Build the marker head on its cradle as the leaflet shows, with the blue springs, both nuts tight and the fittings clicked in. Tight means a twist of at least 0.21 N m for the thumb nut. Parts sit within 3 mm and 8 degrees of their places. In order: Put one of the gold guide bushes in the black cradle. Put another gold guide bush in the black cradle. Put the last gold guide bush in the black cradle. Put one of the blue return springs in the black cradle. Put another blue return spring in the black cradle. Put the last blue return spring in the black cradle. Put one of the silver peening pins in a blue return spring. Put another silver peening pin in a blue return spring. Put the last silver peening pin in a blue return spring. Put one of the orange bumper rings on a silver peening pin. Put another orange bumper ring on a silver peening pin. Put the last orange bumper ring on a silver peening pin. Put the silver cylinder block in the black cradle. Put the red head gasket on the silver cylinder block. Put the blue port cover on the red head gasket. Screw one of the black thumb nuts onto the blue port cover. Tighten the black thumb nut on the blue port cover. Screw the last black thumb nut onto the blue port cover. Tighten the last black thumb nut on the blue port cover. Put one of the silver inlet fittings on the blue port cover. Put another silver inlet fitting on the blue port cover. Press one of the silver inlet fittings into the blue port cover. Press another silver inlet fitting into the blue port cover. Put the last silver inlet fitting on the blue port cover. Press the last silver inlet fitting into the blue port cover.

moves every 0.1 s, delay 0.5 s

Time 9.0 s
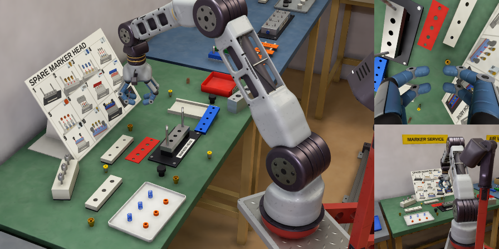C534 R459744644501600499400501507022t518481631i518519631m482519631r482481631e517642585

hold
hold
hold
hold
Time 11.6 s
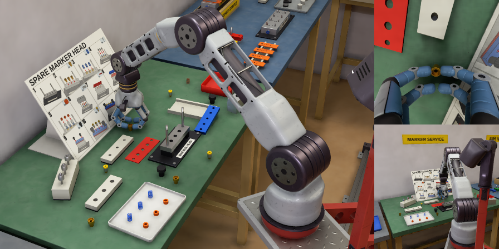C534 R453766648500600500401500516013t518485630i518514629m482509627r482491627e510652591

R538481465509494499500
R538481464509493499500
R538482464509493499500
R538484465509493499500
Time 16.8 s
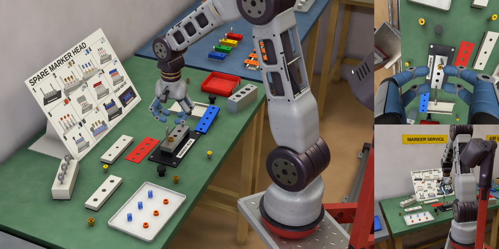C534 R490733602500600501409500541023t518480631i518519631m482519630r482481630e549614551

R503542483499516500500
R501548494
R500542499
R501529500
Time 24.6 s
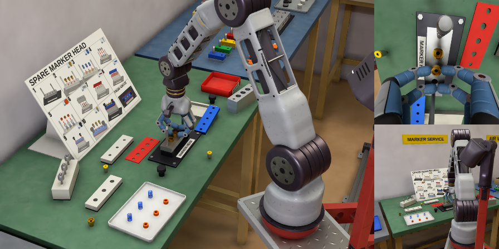C534 R492757623500600500405500530016t518484631i518516631m482508627r482492628e535626574

R495442493
R490446483m500502501r500498501
R479472466500501500500
R469500452
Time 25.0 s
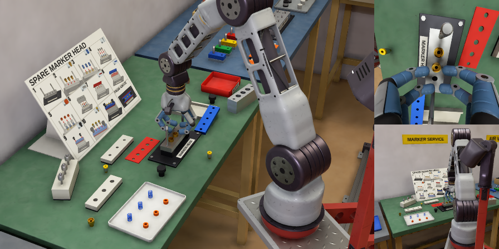C534 R492751623500600500404500530025t518479630i518520631m482515628r482485629e539622570

R464517444
R465519442
R465520442499501500500
R465521443
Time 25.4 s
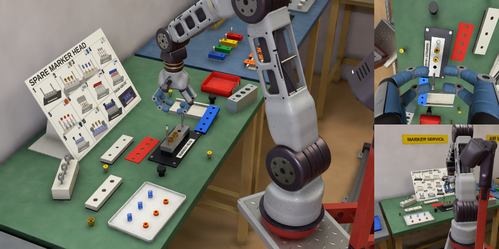C534 R489729618500600501405500530024t518480630i518520631m482519630r482481630e545617558

R464521443
R464521443500501501500
R464520443
R464520443
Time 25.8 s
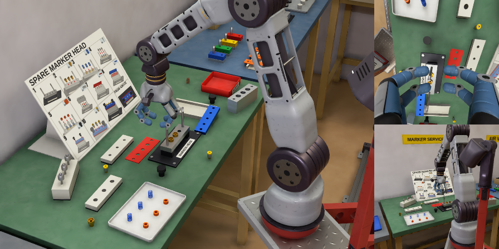C534 R475735595500600501405500531024t518480630i518520631m482519630r482481631e538617552

R464520442
R464521443
R465521445499501500500
R468521450
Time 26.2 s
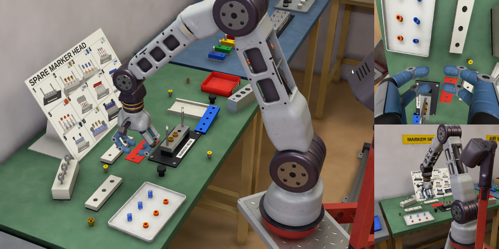C534 R460743572500600501405500532024t518480630i518520631m482519630r482481631e527621546

R477519464
R487516479
R494511491
R497507495500500501500
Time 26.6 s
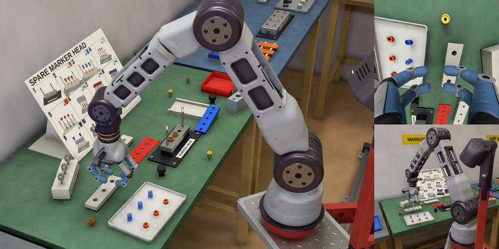C534 R445751548500600501405500532024t518480630i518520631m482519630r482481631e514627538

hold
hold
hold
hold
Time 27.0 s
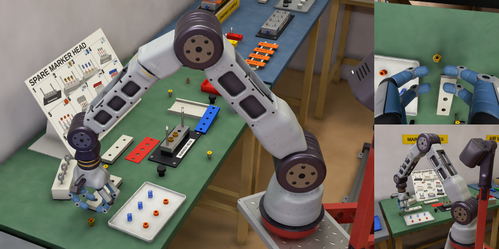C534 R436758535501600500406501533024t518480630i518520631m482519630r482481631e506633533

R499508498
R499515496
R499518496
R500514498
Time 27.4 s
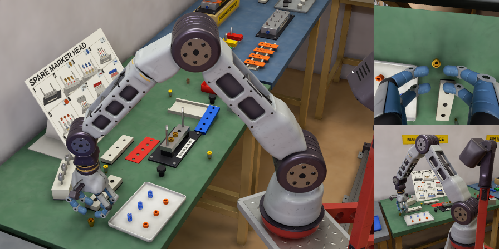C534 R436760534500600500406500533024t518480630i518520631m482519630r482481631e506633533

R500509500
hold
hold
hold
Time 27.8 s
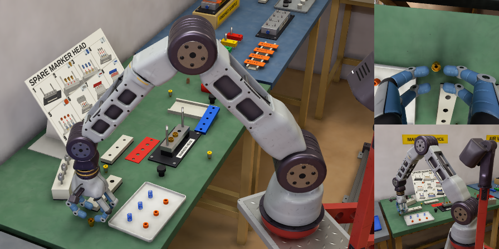C534 R435764533500600500406500533024t518480630i518520631m482519630r482481631e503635532

Rt500504500i500497500m500497500r500504500
Rt500506500i500495500m500496500r500505500
Ri500495500m500496500r500505500
Rt500503500i500495500m500496500r500505500
Rt500497500i500500499m500496500r500504500
Rt500499500i500498499m500499500r500501499
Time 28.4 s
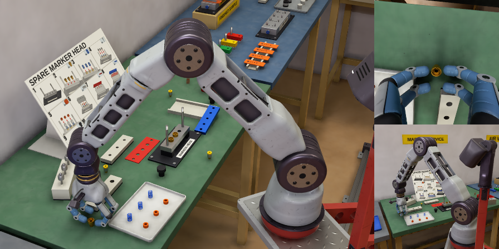C534 R435767533500600500406500533024t518480630i518520631m482519630r482481631e502636532

Rt500502498i500495497m500497498r500503497
Rt500505498i500492497m500495497r500505497
R500495500i500493497
R501485501t500505498i500493497m500496498r500505498
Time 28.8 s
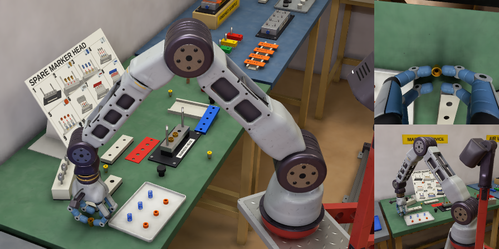C534 R435766533500600500406500533015t518485631i518516631m482514630r482487631e502636532

R507478511500498501500t500506498i500493497m500497499r500503499
R516477527500495502500
R524477542500491503500i500492497r500502500
R530477551501489504500
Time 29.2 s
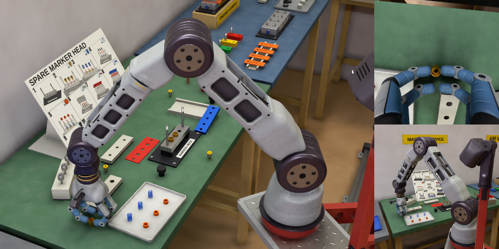C534 R436766533500600500406500533013t518484630i518514630m482510628r482491628e502636532

R533478555501488504500
R533478556501488504500
R533478556501488505500
R533478556501488505500
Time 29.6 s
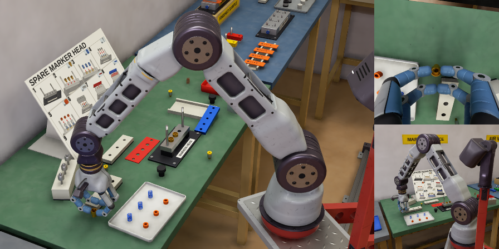C534 R440758540498600500404498529013t518485631i518514630m482508627r482494627e511629537

R533478557500487504500
R533478557500487504500
R533478556500488505500
R533478556500488505500
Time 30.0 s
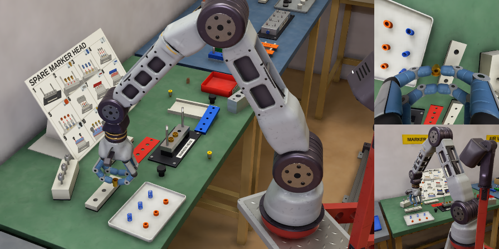C534 R453749563491600500401491512013t518485631i518514630m482508627r482494628e528620545

R532478557500488504500
R532478557499487504500
R532479556499487504500
R533479557499488504500
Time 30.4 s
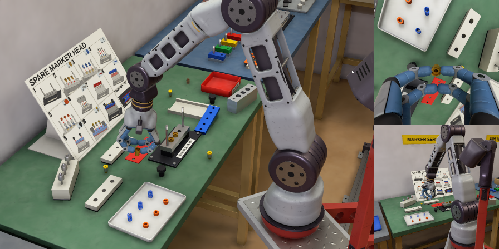C534 R467739586484599498402484494013t518485631i518514630m482508627r482494628e541616551

R529494550499489504500
R522520539499491503500
R513544524500495502500
R506556510
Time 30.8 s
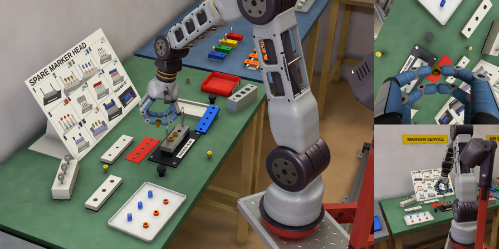C534 R481730609478597494405477477013t518485631i518514630m482508627r482494628e549616558

R502553501
R500540499
R500524500
R500513499
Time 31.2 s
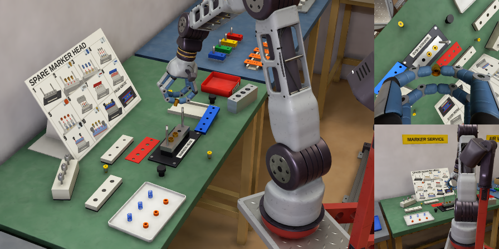C534 R492732628474596489411471464013t518485631i518514630m482508627r482494628e548620570

R500506500
hold
hold
hold
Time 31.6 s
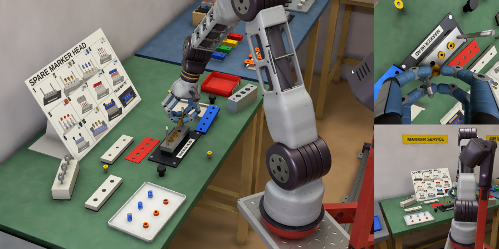C534 R493751630473596489411471464013t518485631i518514630m482508627r482494628e543625579

R499501501500499500500
R498503502
R499504502
R500504500
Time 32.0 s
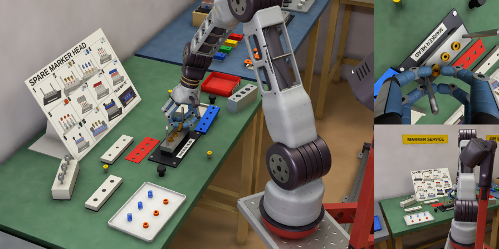C534 R493754629474596489411471464013t518485631i518514630m482508627r482494628e543625580

hold
R500502500
R501501501
R502501501500500499500
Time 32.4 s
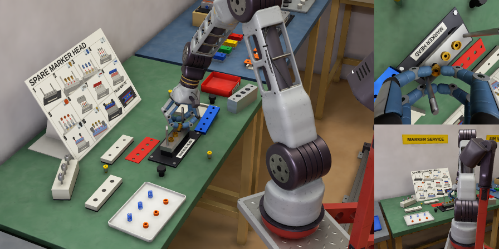C534 R492754630474596489412471463013t518485631i518514630m482508627r482494628e542626581

R501501500503500492500
R498501499506500485500i500493497m500499500r500500499
R496501498508500482500
R497501499508500483500t500503498i500495498m500502501r500498501
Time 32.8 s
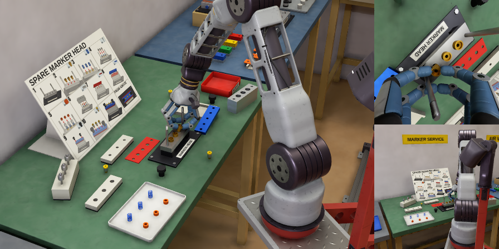C534 R493755630474596489412471463012t518485631i518514630m482508627r482494628e542626581

R497502499506500489500
R498502499
R499503500500500499500
R500503500
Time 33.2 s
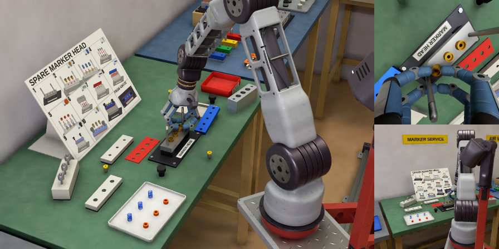C534 R493756630487599494409485462013t518485631i518514631m482508628r482494628e538627579

hold
hold
hold
R500500500500502500500t500502499i500497499
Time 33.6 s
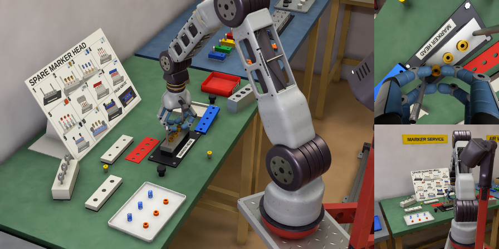C534 R492757630500600500408500462013t518485631i518514631m482509628r482492629e534627578

R500500500500503500500t500501500i500499500
R500500500500501500500t500499500i500501500
R499500500500498500500m500501500r500499500
R499500500500496500500t500499499i500501499m500502500r500498500
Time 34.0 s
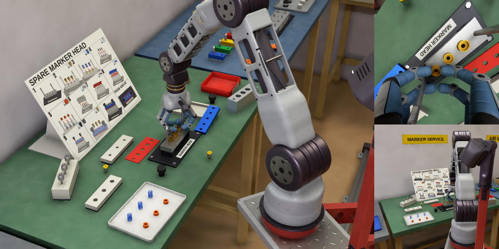C534 R492757630500600500408500462013t518485630i518514631m482509628r482492629e534628578

R499499500500496500500t500499500i500501500m500503500r500497500
R500490500500499500500t500495500i500505500m500506501r500494501
R500478500500502500500m500507501r500491501
R500462500t500498500i500503500
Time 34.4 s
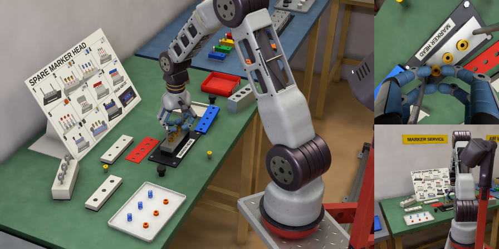C534 R492757630500600500407500463015t518484631i518515631m482509628r482492629e534628578

R500450499500501500500t500501500m500504501r500495501
R499443494500501500500r500497501
R496446486500504500500
R491470468500510499500
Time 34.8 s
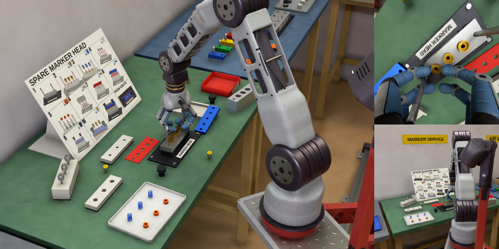C534 R492755630500600500408500460022t518480631i518518631m482514629r482488629e536626576

R486497451500516499500
R483516440500519499500
R483519437500520500500
R483521436500520500500
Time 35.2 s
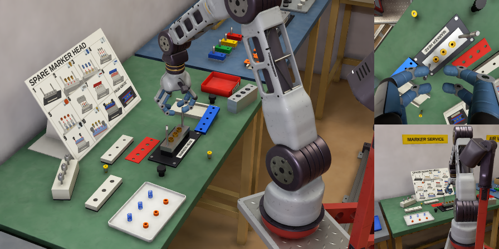C534 R492734628500600500407500462024t518480631i518520631m482519630r482481630e543619565

R483521436500520501500
R483522436499520501500
R483521436499520500500
R482521436499519500500
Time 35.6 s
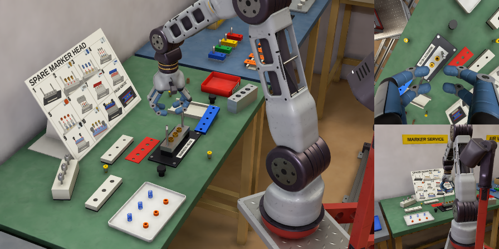C534 R485733608501600501401501484023t518480631i518520631m482519630r482481630e544616555

R482522437500519500500
R484523441500519501500
R486524448499518501500
R490523466499512501500
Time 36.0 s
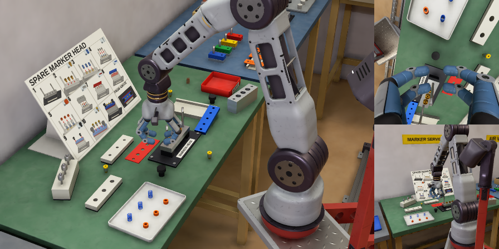C534 R478741581500600500401500513023t518480631i518520631m482519630r482481630e540616547

R495521483
R498515494
R499509498
R499504500
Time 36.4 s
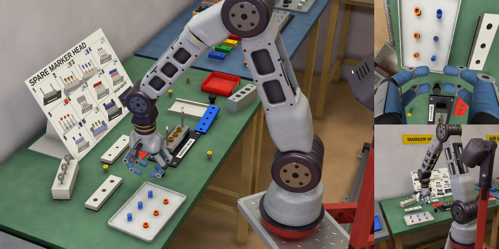C534 R471750556500600501408500539023t518480631i518520631m482519630r482481630e532618540

hold
hold
hold
R500507499
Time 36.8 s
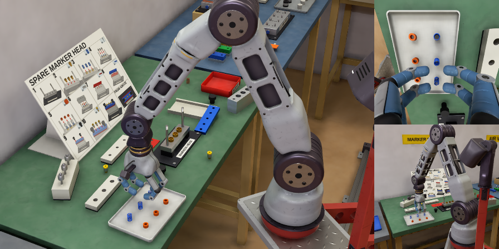C534 R469758549500600500411500546023t518480631i518520631m482519630r482481630e526621539

R500515498
R500518498
R500515499
R500509500
hold
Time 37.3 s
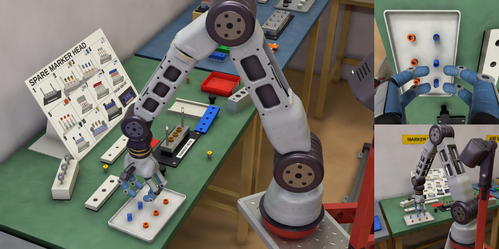C534 R469759549500600500411500546023t518480631i518520631m482519630r482481630e525621540

hold
R499500500
Rt500502500i500498499m500499500r500501500
Rt500506500i500494499m500496500r500505500
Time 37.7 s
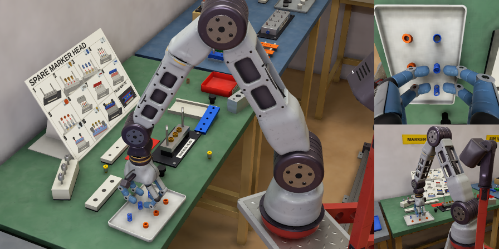C534 R469765548500600500411500546023t518480631i518520631m482519630r482481630e520624540

Rm500496501
Rt500504500i500495500m500496501r500505500
Rt500503500i500495500m500495500r500505500
Ri500495500m500495500r500505500
Rt500498500i500501500m500495500r500505500
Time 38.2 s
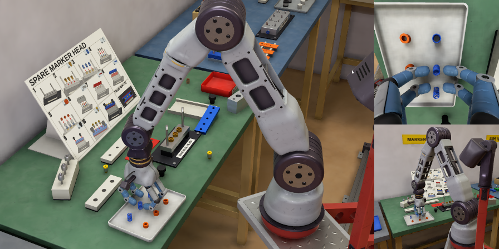C534 R469766548500600500411500546019t518483631i518518631m482518630r482482630e520624540

Ri500501500m500495500r500505500
Rm500495500r500505500
Rm500495500r500505500
Rt500504498i500496498m500498498r500502498
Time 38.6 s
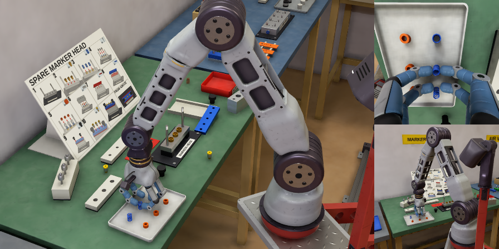C534 R469766548500600500411500546010t518487631i518513631m482512631r482488630e520624540

Rt500503500i500498500m500498500r500501500
Rt500506500i500495500m500497499r500502500
Rt500502500i500497499m500496499r500503499
Rt500503498i500494496m500494496r500507496
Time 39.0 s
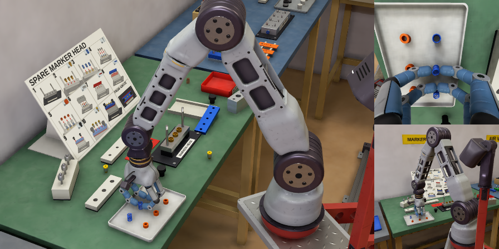C534 R469766548500600500411500546013t518485631i518514631m482507631r482493631e520624540

Rt500503497i500493495m500493495
R500499500t500505497i500493496m500492496r500508496
R501491501
R501482504
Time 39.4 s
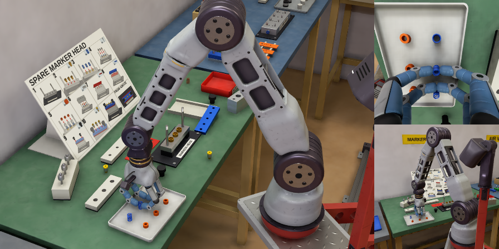C534 R469766548500600500411500546009t518488631i518512632m482506631r482493631e520624540

R505475518502496499500
R508474533504492498500
R512472546505489497500
R514472553506488497500
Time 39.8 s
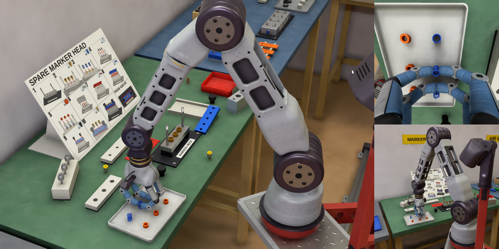C534 R469764548500600500411500546008t518488630i518512630m482506631r482494631e521623540

R516472557507488497500
R516472558508487498500
R515471558508487498500
R516471557508487498500
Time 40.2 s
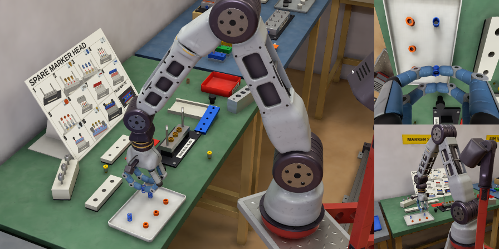C534 R472754560502600504407500537008t518488630i518512630m482506631r482494631e530619543

R515472557508487499500
R516474557508487499500
R515484555507488499500
R513498549507489499500
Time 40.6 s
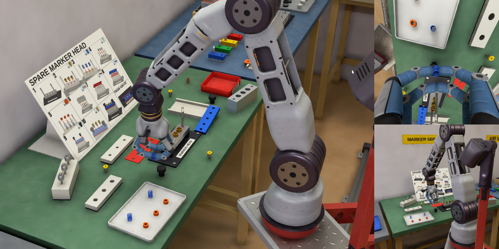C534 R479742584503599514402500520008t518488630i518512630m482506631r482494631e540616546

R508524531505493500500
R503544513
R500545502
R500531500
